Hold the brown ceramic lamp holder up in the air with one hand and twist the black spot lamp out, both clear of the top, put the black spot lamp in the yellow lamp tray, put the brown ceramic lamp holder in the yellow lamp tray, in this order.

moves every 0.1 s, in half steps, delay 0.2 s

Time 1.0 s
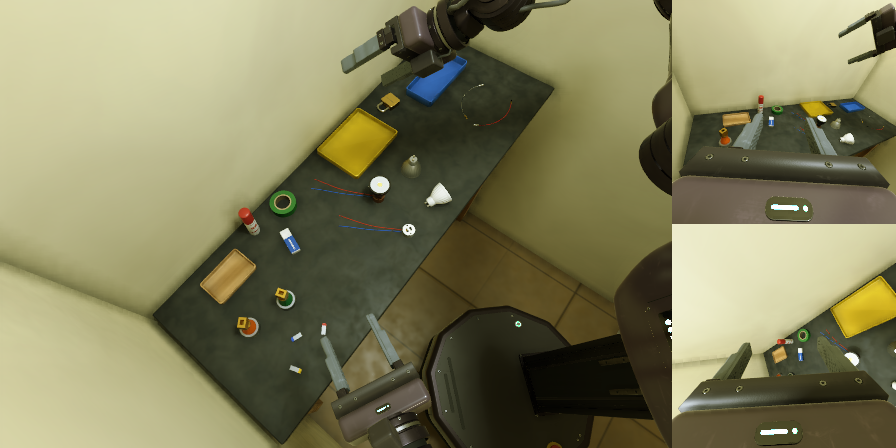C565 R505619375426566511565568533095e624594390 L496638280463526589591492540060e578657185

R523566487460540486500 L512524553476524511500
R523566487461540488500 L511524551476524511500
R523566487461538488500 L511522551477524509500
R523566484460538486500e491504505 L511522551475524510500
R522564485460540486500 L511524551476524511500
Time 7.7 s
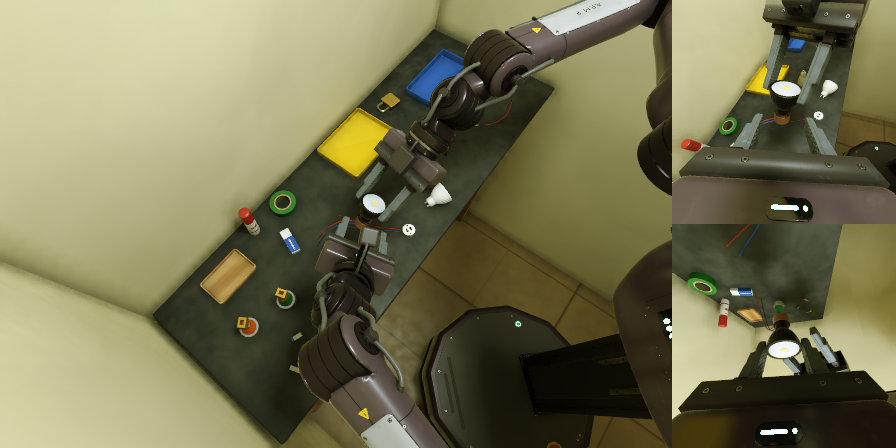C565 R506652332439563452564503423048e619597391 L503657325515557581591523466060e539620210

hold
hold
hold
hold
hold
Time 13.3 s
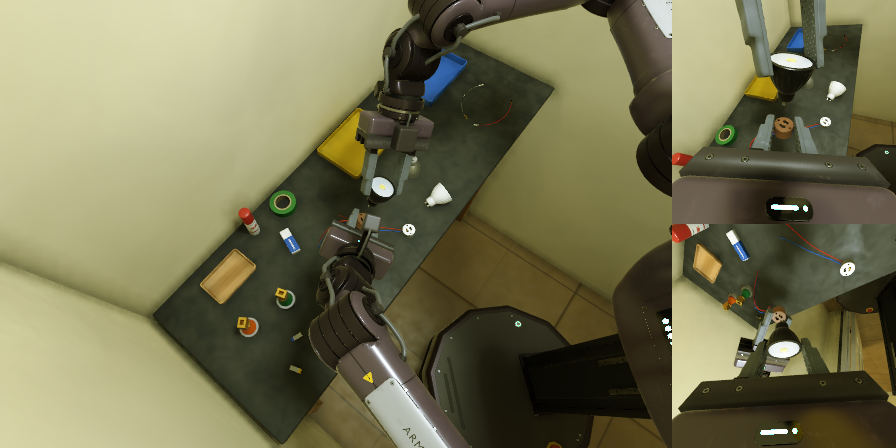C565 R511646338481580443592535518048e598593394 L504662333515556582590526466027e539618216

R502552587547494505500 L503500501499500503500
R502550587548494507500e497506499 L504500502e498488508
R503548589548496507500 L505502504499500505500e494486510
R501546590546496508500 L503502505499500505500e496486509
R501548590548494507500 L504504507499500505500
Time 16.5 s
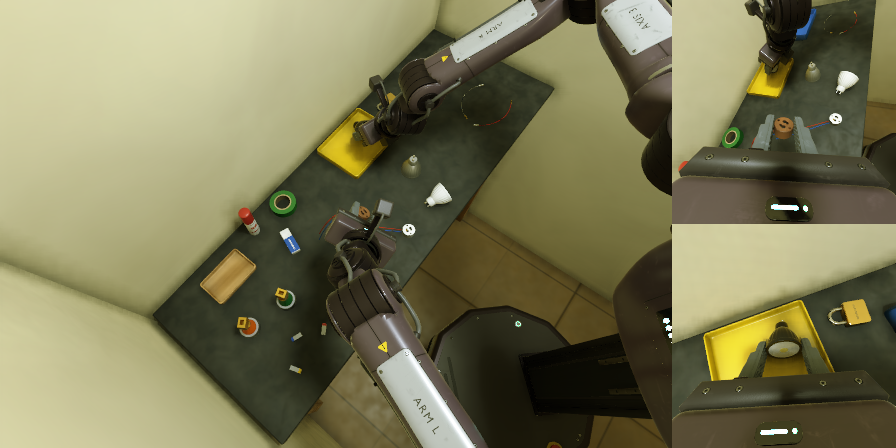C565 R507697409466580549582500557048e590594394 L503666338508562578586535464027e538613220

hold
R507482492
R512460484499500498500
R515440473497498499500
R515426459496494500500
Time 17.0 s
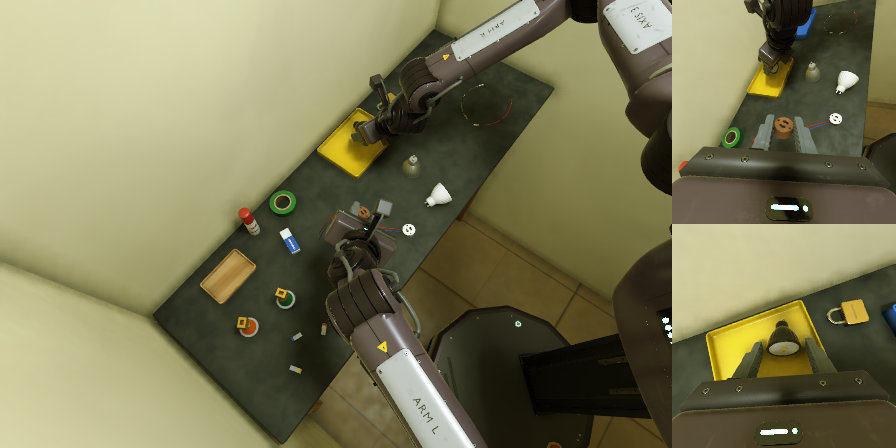C565 R507694408466581549582500557060e591594394 L503666338508562578586535464027e538613219

R512426440491484501500
R507436420485474502500
R504444407480470502500
R501448402479468500500e530504496
R502448400479466500500
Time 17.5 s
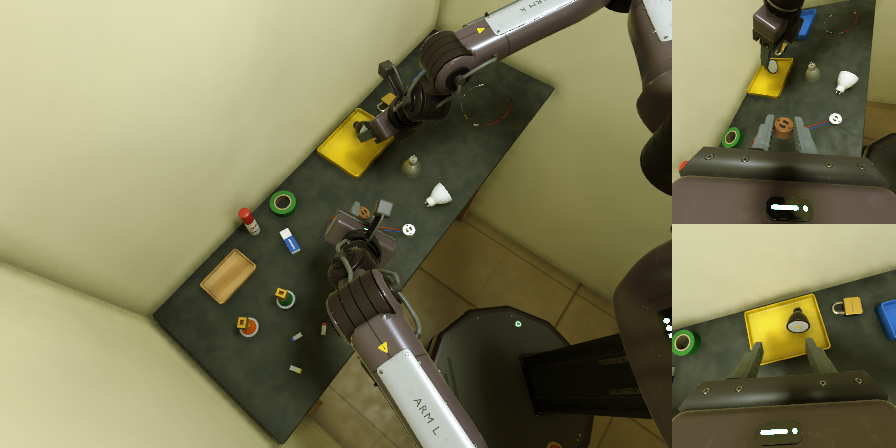C565 R510677393460584536573506568060e603591394 L504666338508561578586535464027e538613219

R504448399479464500500
R504448399479464500500
R504448399478466501500
R506446398478466501500
R506446398478466501500
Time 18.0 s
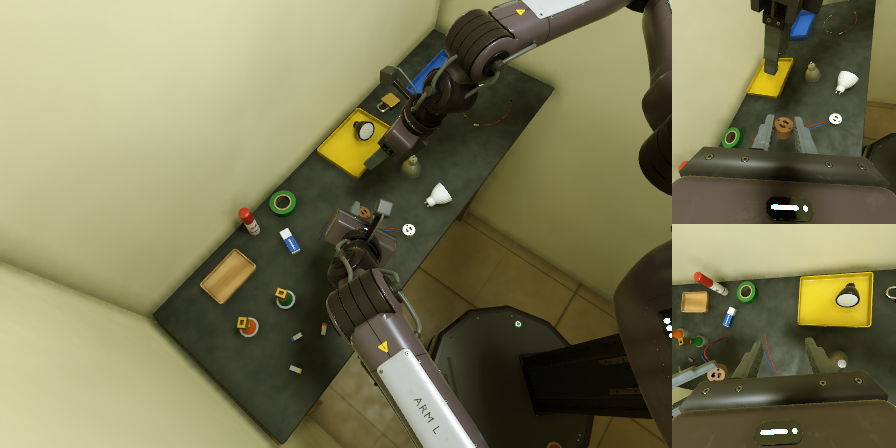C565 R511663366452588505548521585060e610591393 L504666338508561578586535464027e538613220

R501458405479468500500e476510502
R494480418484474500500
R488502440488482500500
R485524467
R488524486
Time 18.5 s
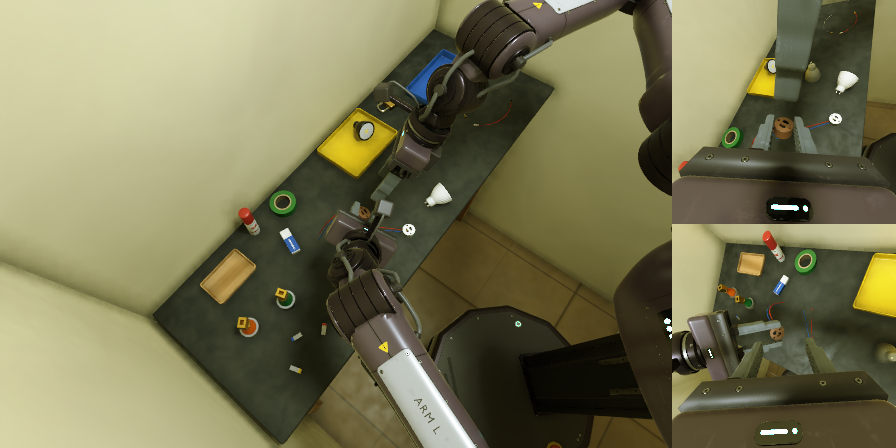C565 R510653342454586477524537590060e608592393 L504666338508561578586535464027e538613220

hold
R502500496
hold
hold
hold
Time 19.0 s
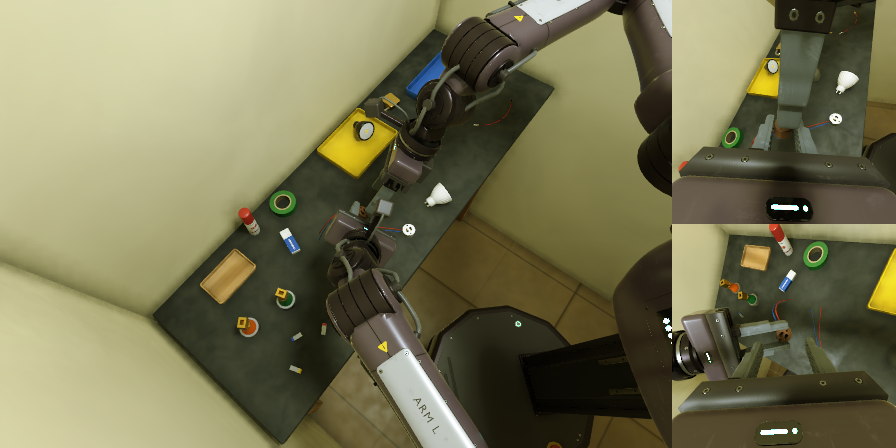C565 R508657339455586475522538590060e603592394 L504666338508562578586535464027e538613220

R494510494500500500482
R487524489
R484530488
R485532490
R488526491501500502500
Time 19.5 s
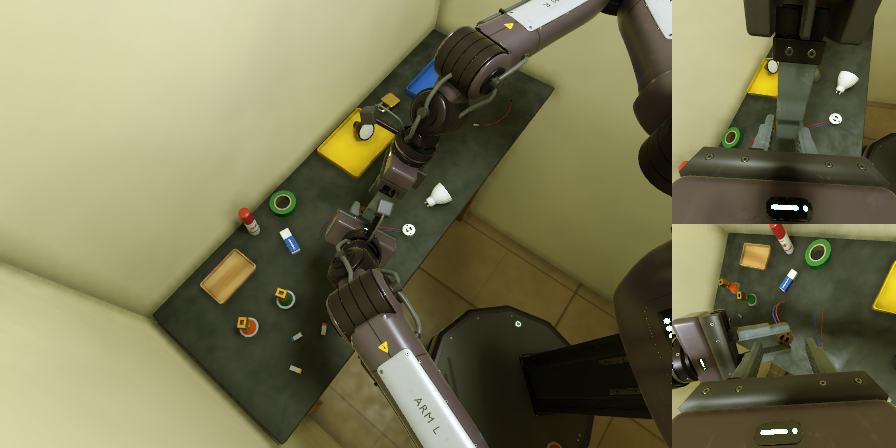C565 R506661338455586475522538590060e600592394 L503666338508562578586535464027e538613220

R492520491
R497510495
R501502497
hold
hold
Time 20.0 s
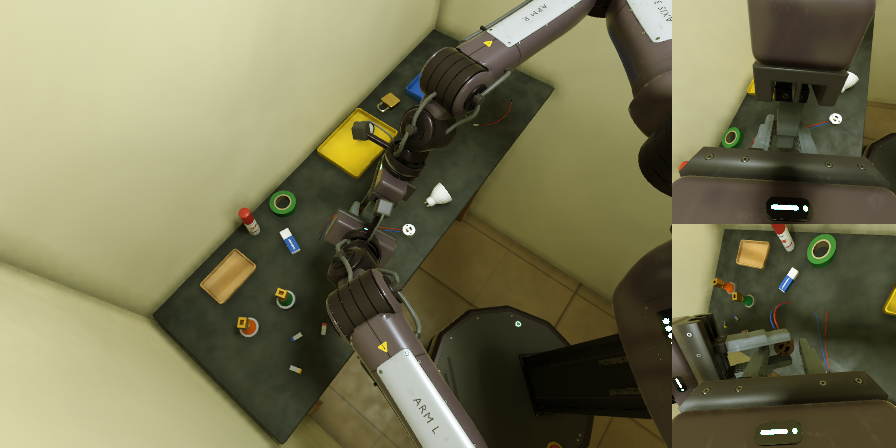C565 R503667336455586475522538590042e595592394 L503666338508562578586535464027e538613220

R502498499500500500478
hold
hold
hold
hold
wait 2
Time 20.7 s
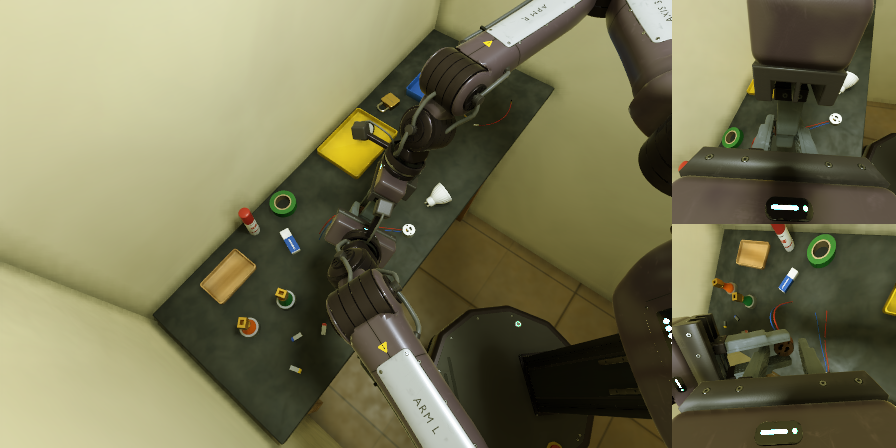C565 R503667336455586475522538590034e595592394 L503666338508561578586535464027e538613220

hold
hold
R503498498500500500490
hold
hold
hold
hold
hold
L502498496500500500517
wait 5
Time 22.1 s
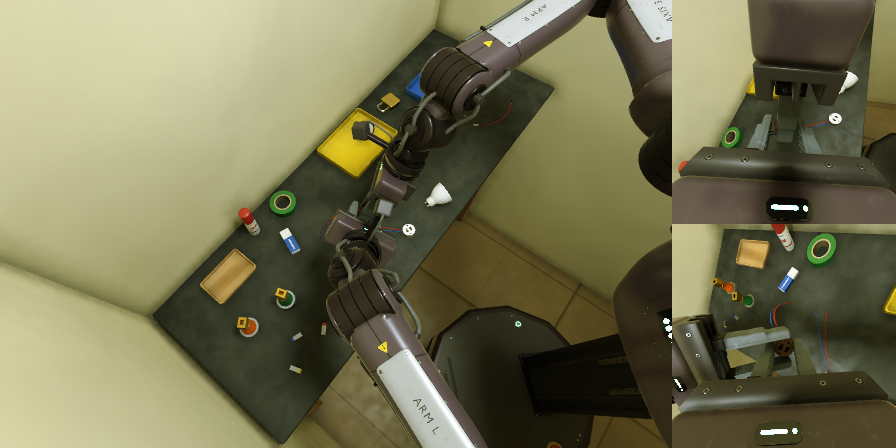C565 R503667336455586475522538590027e595592394 L503666338508562578586535464041e538613220

R506498510
R514498531
R520498551502502499500 L502492496
R524500569506506499500 L500486488
R524498581513512495500e532500500 L497478483
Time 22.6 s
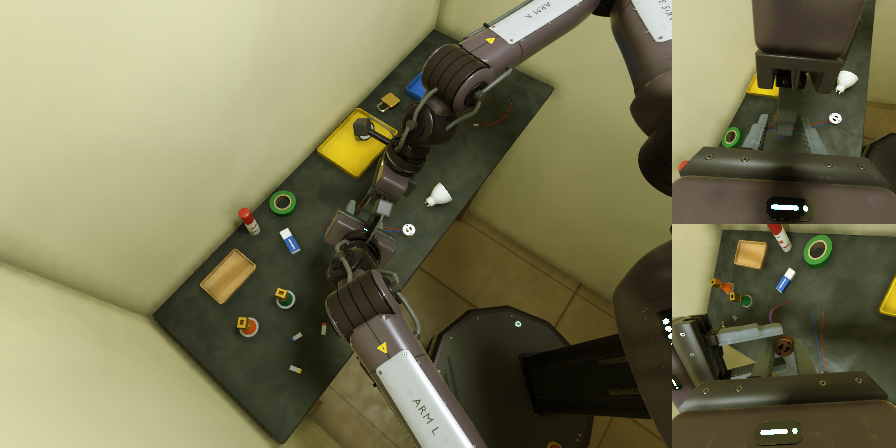C565 R504667339455586474522538590027e598592394 L504666338509561578586535463044e538613220

R520496590520518491500e518504499 L498474480
R519492600524522489500 L498476480
R520492606524524486500 L496478481
R519494609526524485500 L499480487
R519498609527524487500 L500482488
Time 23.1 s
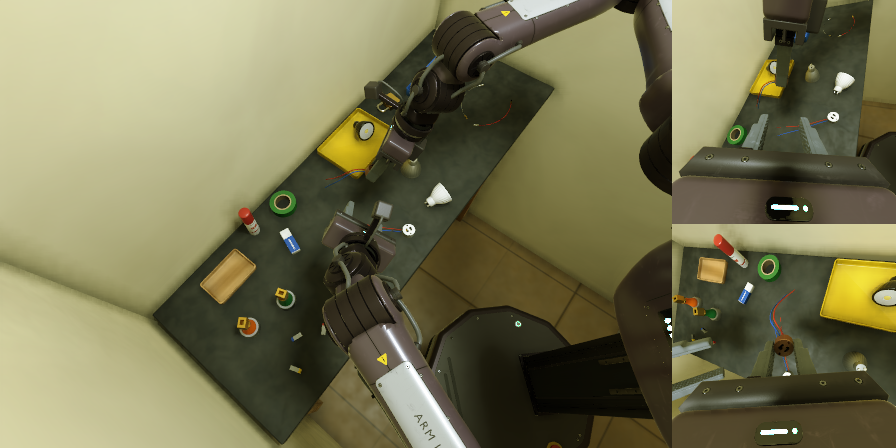C565 R509666363458590492535524590027e607591393 L502661334508562578586535464044e537611216

R513520590524520489500 L501486490
R502558559517514493500
R491582533
R481584515504502500500
R474574508
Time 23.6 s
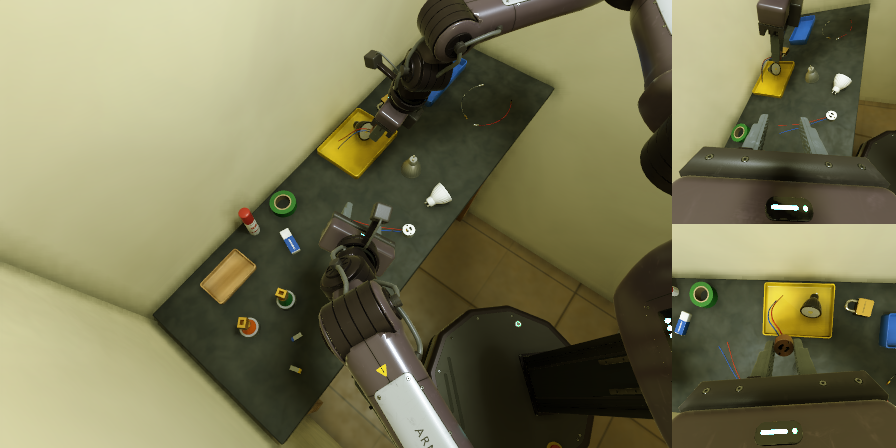C565 R512672388470594518554502584027e603590394 L502657332508562578586535464044e536609213

R471562505
R478552506
R488544503
R493534500
R499526498
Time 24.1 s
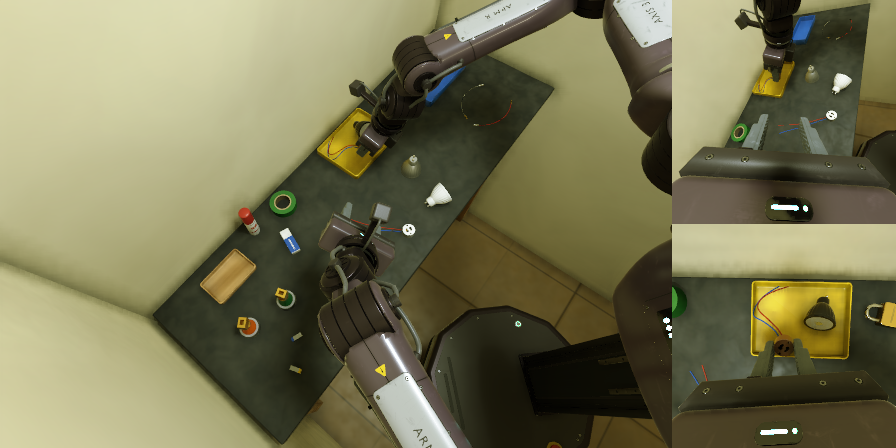C565 R505692392470593520555500584027e592593394 L502657332508562578586535464044e536610213

R502516499
hold
hold
hold
hold
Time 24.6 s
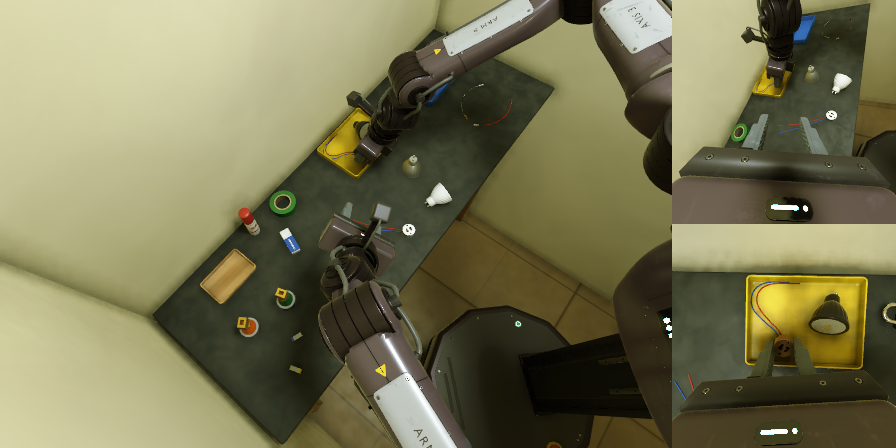C565 R504698392470593520554500584027e588594393 L502657332508562578586535464044e536610213

R502498499500500500513
hold
hold
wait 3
R502494496
R506476494
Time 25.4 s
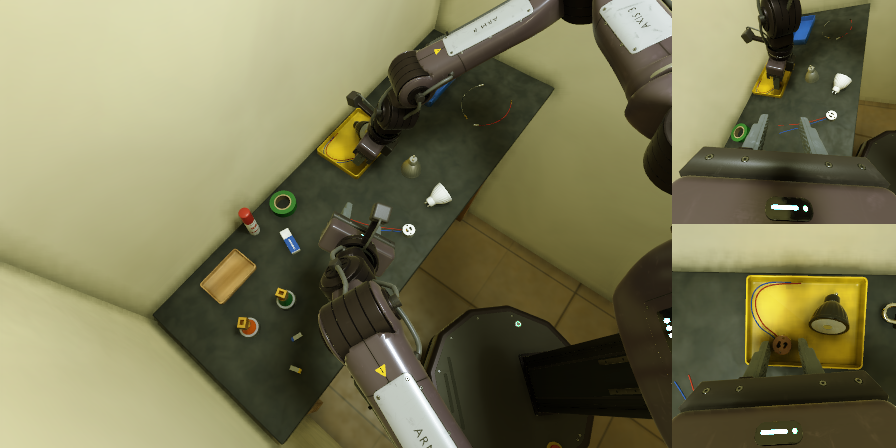C565 R504699392470593520554500584040e588594393 L502657332508562578586535464044e536610213

R510454494
R516438491
R518428487e534494503
R522420485e533498502
R522420485
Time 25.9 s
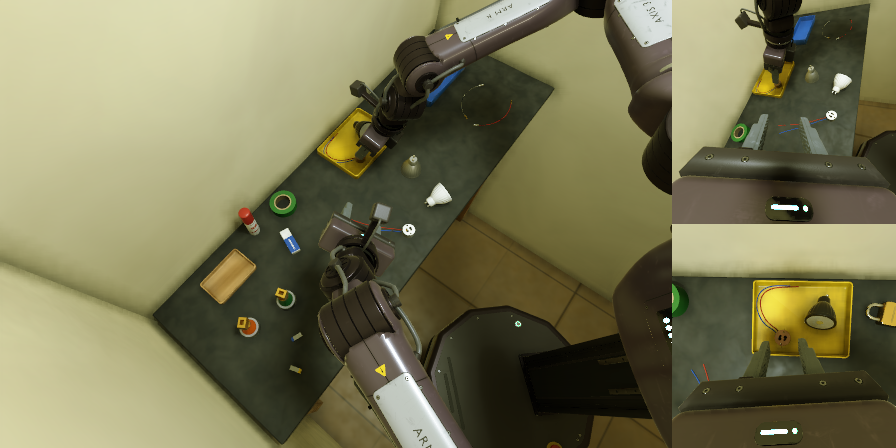C565 R507688391470593520554500584040e593592394 L502657332508562578586535464044e536610213

R522428485
R518436487
R515448489
R512462493
R506480494
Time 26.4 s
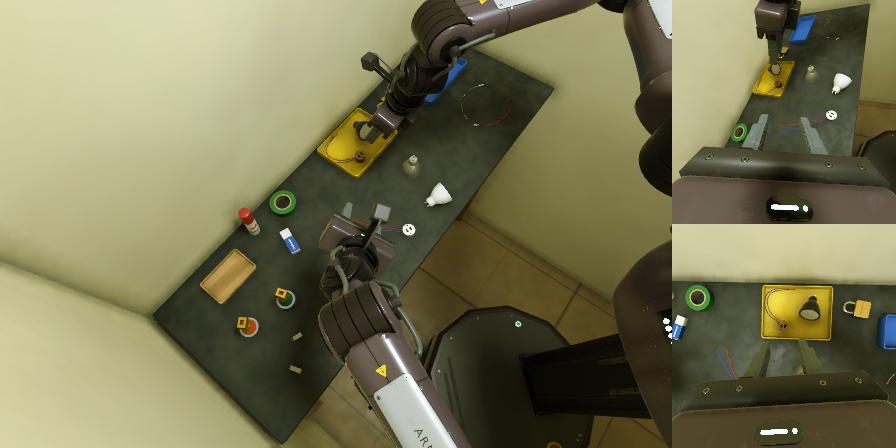C565 R511669387470593520554500584040e602591394 L502657332508562578586535464044e536610213

R502492496
hold
hold
R503498498
hold
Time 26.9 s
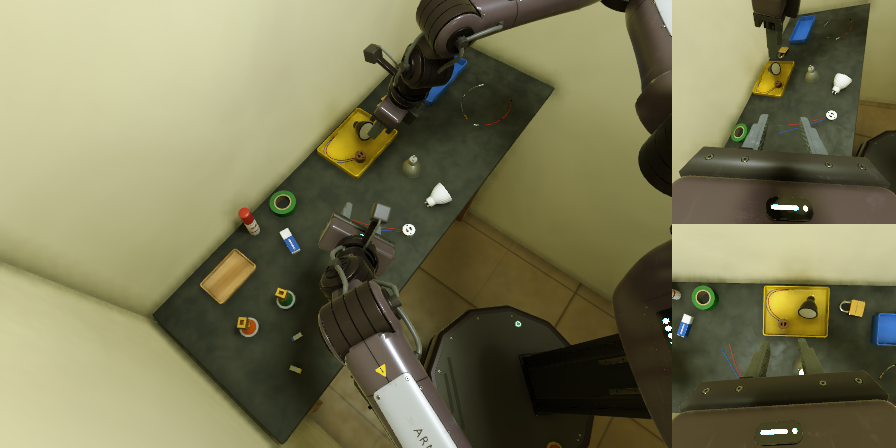C565 R512665387470593520554500584040e603591394 L502657332508562578586535464044e536610213

hold
hold
hold
hold
hold
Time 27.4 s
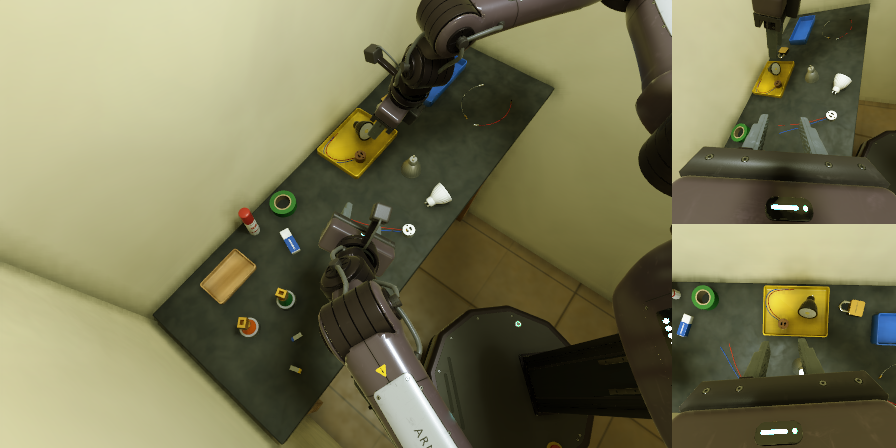C565 R512665387470593520554500584040e603591394 L502657332508562578586535464044e536610213

done
